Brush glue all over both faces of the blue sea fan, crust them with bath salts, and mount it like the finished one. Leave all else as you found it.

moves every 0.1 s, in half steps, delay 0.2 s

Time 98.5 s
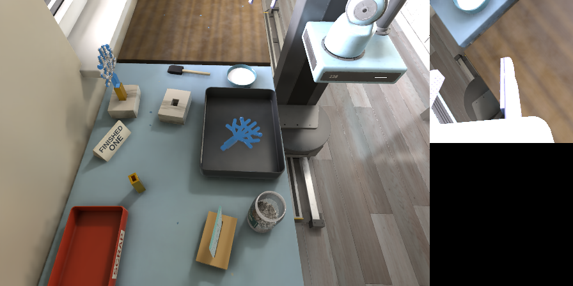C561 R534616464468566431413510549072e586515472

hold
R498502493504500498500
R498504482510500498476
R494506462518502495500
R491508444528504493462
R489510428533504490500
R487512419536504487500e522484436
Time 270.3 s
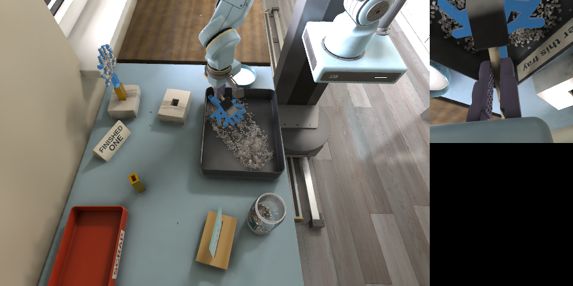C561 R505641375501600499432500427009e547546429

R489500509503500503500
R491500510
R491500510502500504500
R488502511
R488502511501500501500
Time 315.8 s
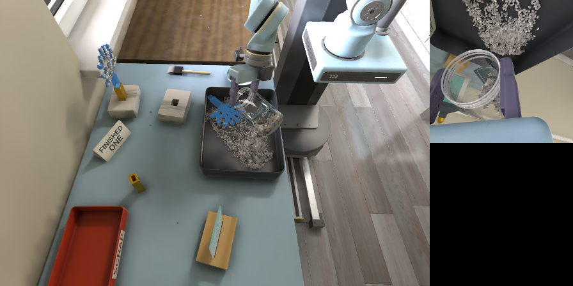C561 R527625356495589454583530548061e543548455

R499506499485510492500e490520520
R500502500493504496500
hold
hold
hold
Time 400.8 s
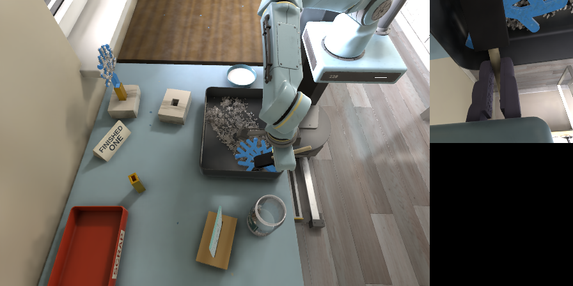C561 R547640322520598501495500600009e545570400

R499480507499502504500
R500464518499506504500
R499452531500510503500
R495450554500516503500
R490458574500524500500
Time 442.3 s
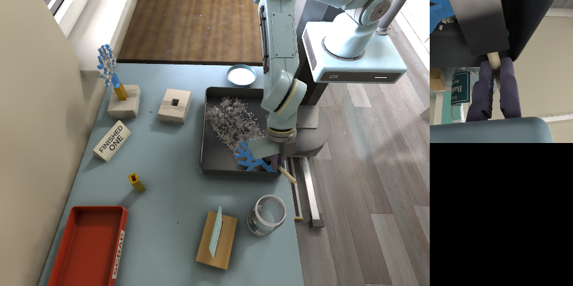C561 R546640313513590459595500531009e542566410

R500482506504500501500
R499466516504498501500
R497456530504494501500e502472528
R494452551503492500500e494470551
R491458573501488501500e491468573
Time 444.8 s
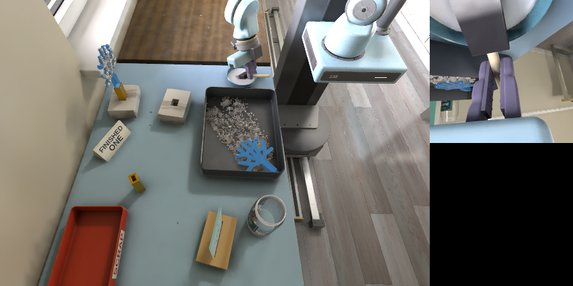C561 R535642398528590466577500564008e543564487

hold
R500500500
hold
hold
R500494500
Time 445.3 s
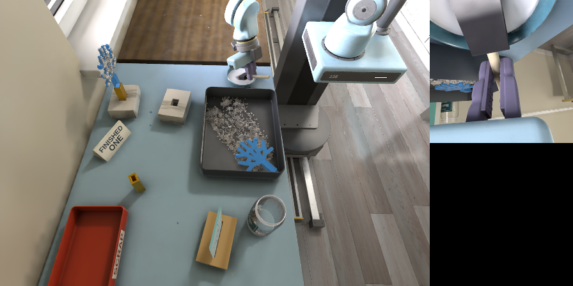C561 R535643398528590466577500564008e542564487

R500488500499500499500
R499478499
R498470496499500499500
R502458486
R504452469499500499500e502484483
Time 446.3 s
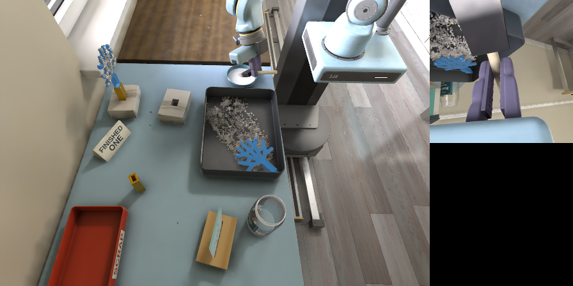C561 R537628384529589465576500565008e542559480

R511498392e479510401
R509502393500498500500e481514401
R511504392500496500500e486516399
R509506393e491520399
R511508392499496501500
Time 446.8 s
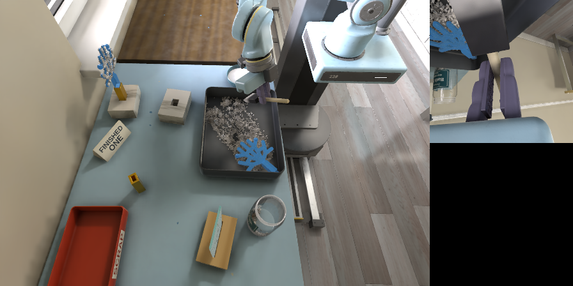C561 R540627352531589467573499568008e535562448

R511512395
R510514402500498500500
R506516415500498500500
R505516432
R504514453499498501500e505524456
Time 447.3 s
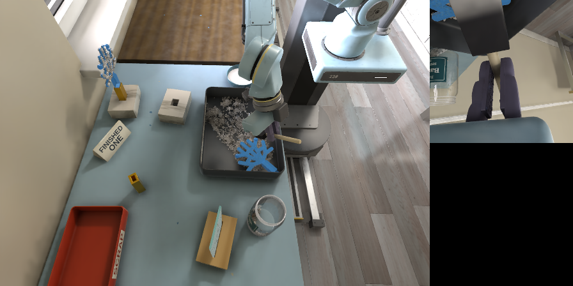C561 R543630325532589468571499570008e537568421

R503514473500498503500
R495516493507500507500
R493518505516500515500
R491526510527500527500
R489530512536500535500
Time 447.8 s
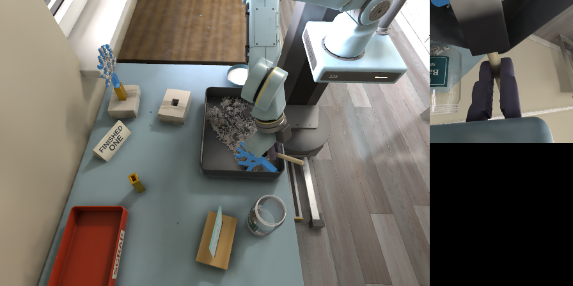C561 R543634319527592473571500571008e539570412

R492528509539500537500
R495522506538500539500
R496516504536498538500
R499508501535498533500e553492435
R499502501532500531500e550500438
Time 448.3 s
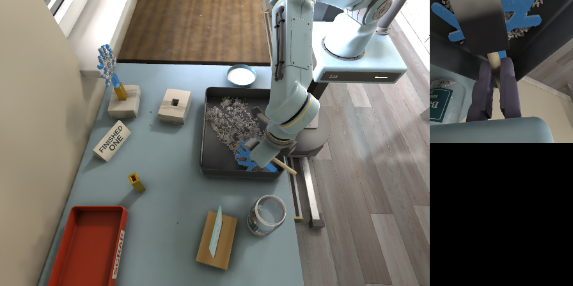C561 R541641321498600502571500571008e550563398

R499500501533500532500
R499500501533500532500
R499500501533500532500
R499500501533500532500
R500500500535500533500
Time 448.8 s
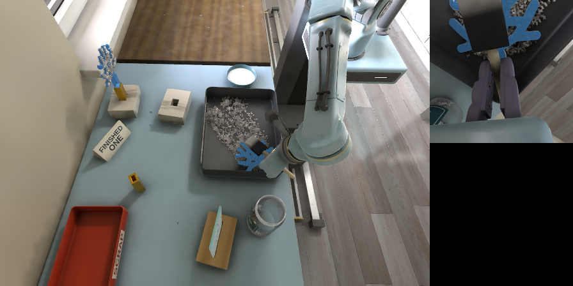C561 R541641321469590531571500571009e565562381

R500498500534498531500
R501498501533500529500
R503500500526500525500
R501502499519500517500
R500498500507500504500
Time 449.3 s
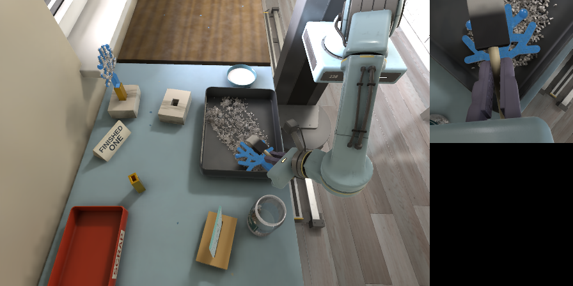C561 R541640321445564555571501571009e583570364

R499496501492500491500
R497488503479500479500e457464539
R499482501470500471500
R500480500467500468500
R501480499467500468500
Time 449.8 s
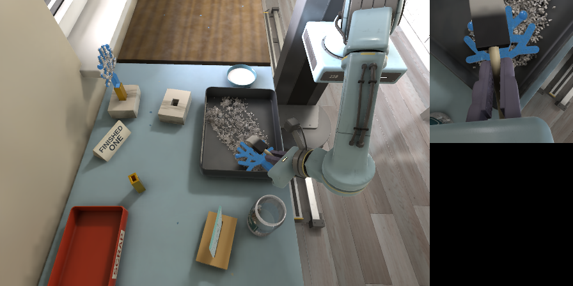C561 R541638321450571550571500571009e581568366

R501482499474500475500
R500488500481502483500
hold
R499498501497500497500
hold
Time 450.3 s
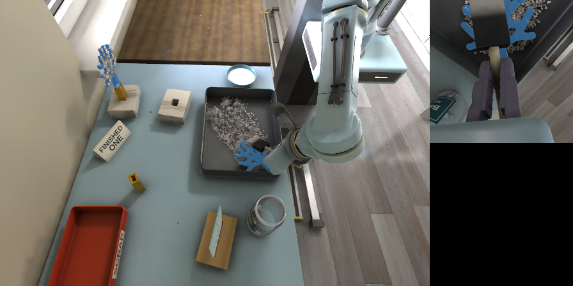C561 R541633321469590531571501570008e568558380

R500500500
hold
hold
hold
hold
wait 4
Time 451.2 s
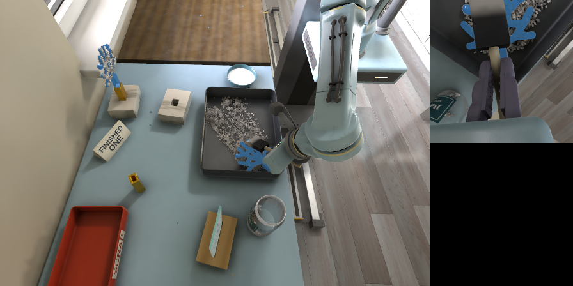C561 R541633321469590531571500571008e568558380

R494502498504486490500
R488506495507470483500
R480510490506456476500
R475514486504444471500e472526510
R472514486504440471500e472530507
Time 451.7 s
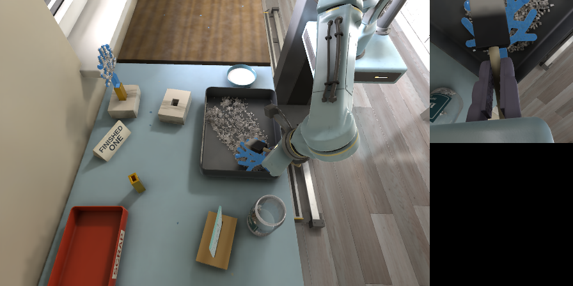C561 R539634320472591530562494578008e567559380

R475516486504444474500e476532503
R484516488502460480500
R488518495499478486500
R496516496498490490500
R500510497
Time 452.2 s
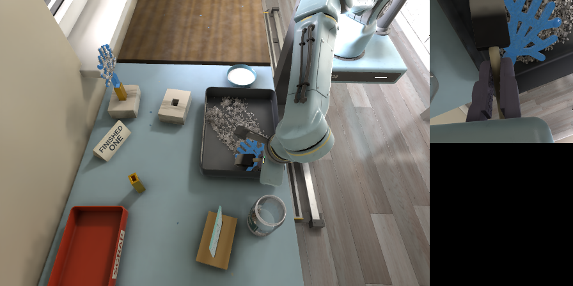C561 R533639317482596522514480597008e560568382

R506506500500498497500
R513502501500496497500
R514500502500496497500
R516498501500496497500
R514500499500494497500
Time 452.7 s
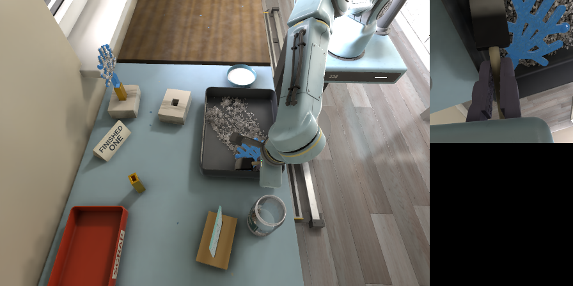C561 R534641316486597520508481598008e560568382

R514500499500494497500
R513500501498494496500
R513500501
R514502502500496497500
R516502501500494497500
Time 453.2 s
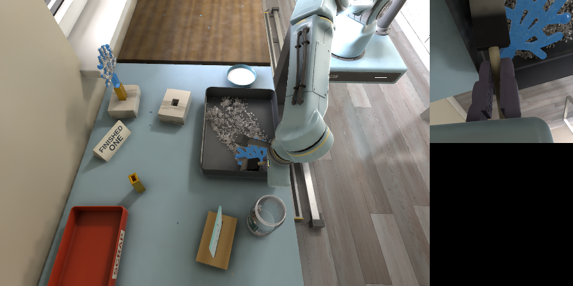C561 R538640316487597519503481598009e560567383

R514500499500494497500
R513500501500494494500
R513498501501494493500
R513498501501496493500
R514498499500496492500
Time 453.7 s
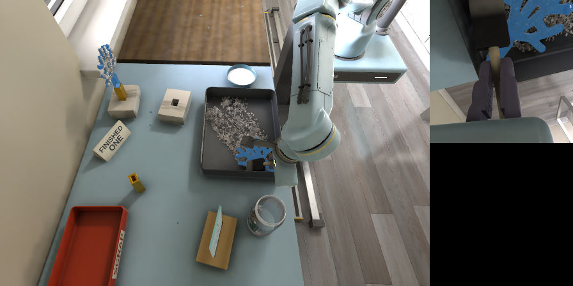C561 R542640317489598519497481598009e560565384

R513498501500496492500
R511498499501496493500
R513500501501496493500
R513500501500494494500
R513500501
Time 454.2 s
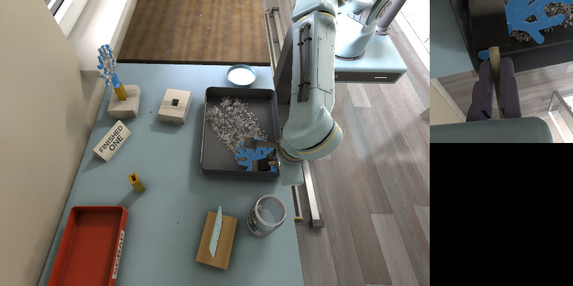C561 R545640317494598519492481598008e560565384

R508500500500498497500
hold
R500498500500498503500
R500494500500498506500
R499490499499498507500
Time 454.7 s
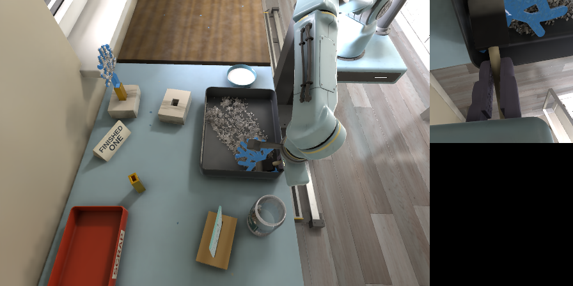C561 R547639317496598519489481598008e560565384

R497490500499498507500
R500494500499500504500
R500498500
hold
hold
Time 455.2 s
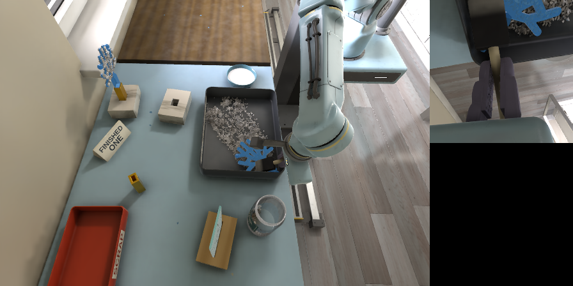C561 R547637317491598518488481598008e561562385

hold
hold
hold
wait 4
R497500500
R486500501500506503500
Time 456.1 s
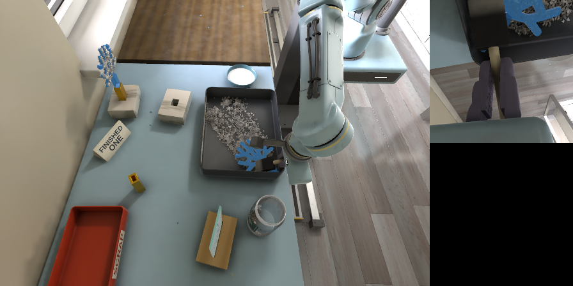C561 R547637317491598518489481598008e561562385

R470502500499514504500
R452502497499524507500e490524496
R438504498499528507500e491528495
R449510500497524503500e490526494
R469512499497516497500
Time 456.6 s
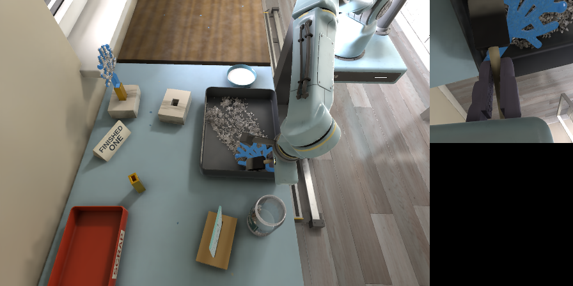C561 R537638316490598519505482598008e559566384

R484514499498510493500
R497510500498504493500
R507504501500498494500
R513502501498494496500
R514502499500492497500
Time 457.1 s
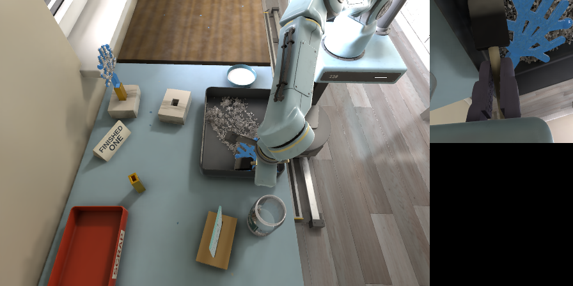C561 R533640316496598518512483598008e557571383

R514500502500492497500
R516500501500492497500
R514500502498492496500
R513500501498492496500
R511500502500494497500
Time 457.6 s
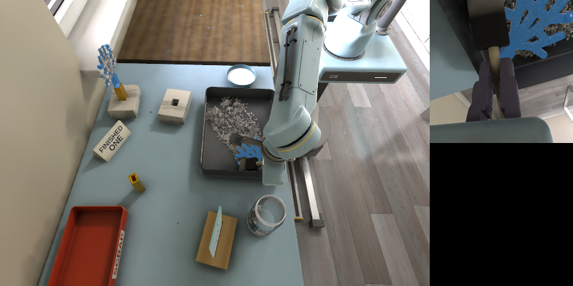C561 R537640317496599517504483599009e557569385

R514500502500494497500
R514502502501492496500
R513500501501492496500
R514500499500494497500
R510500501500496497500
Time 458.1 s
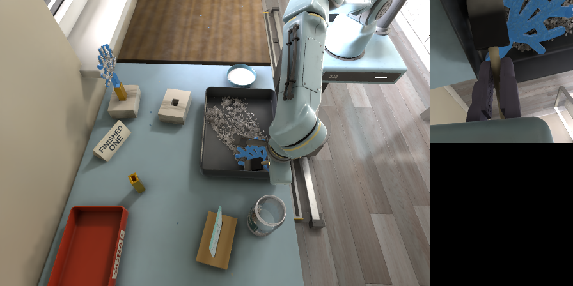C561 R541640317498599517496483598009e557568385

hold
R497496500
R497490500
R497486500
R497488500
